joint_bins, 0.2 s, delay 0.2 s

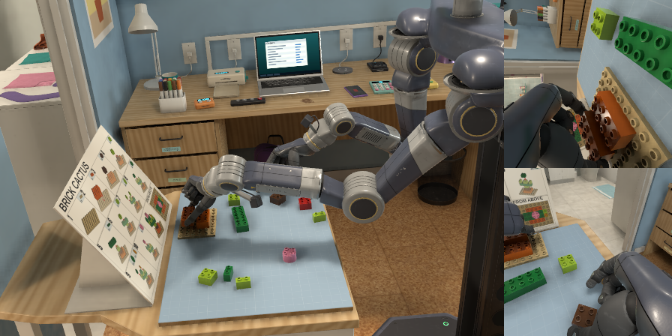R joints -23 2 -2 120 -22 -76 75, 470 -91 903, 39 43 -81, 75 -67 0, 36, tips 15 12 125, 15 82 125, 6 44 74, -10 40 66, -22 39 60. L joints -15 49 8 50 31 -59 -104, 705 -4 878, 66 0 -75, 0 100 1, 39, tips 15 -11 124, 15 -84 125, 6 -45 63, -10 -42 56, -22 -42 51. Torso joints 571. Base. Camera 518 1197 1606, 1 -89 -45, -100 3 -8

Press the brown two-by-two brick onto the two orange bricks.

128 122 128 123 127 139 132 68 128 130 128 128 125 128 128 128 128 128 128 128 128 128 128 128 126 128 129 127 129 129 63 128 128 128 128 128 128 128 128 128 128 128 128 128 128 128 128 128 128 128
